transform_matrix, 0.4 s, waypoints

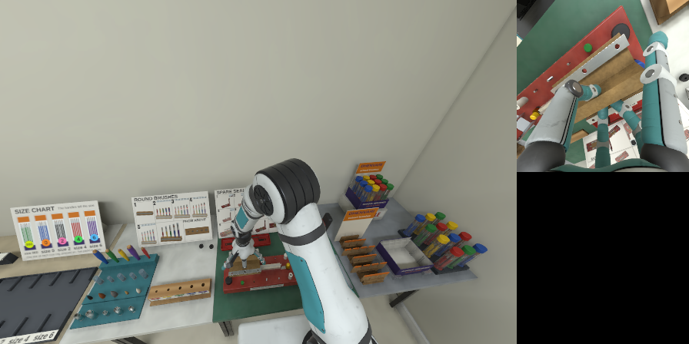R 446 197 139, 1 1 -100, 100 1 1, 21, tips 0 -18 146, 96 -31 143, 11 15 146, -11 15 146, -89 -29 145. Base. Camera 29 179 958, 80 -9 -60, -11 -99 0
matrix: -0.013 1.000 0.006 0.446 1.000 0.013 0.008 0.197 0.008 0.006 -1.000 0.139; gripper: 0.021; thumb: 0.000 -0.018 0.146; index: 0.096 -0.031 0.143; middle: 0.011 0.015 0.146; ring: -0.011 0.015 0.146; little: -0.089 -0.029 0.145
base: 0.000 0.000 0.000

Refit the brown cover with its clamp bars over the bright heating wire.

matrix: -0.006 1.000 0.004 0.429 1.000 0.006 -0.001 0.119 -0.001 0.004 -1.000 0.139; gripper: 0.007; thumb: 0.000 -0.002 0.137; index: 0.100 -0.033 0.140; middle: 0.007 0.001 0.139; ring: -0.006 0.003 0.139; little: -0.089 -0.029 0.146
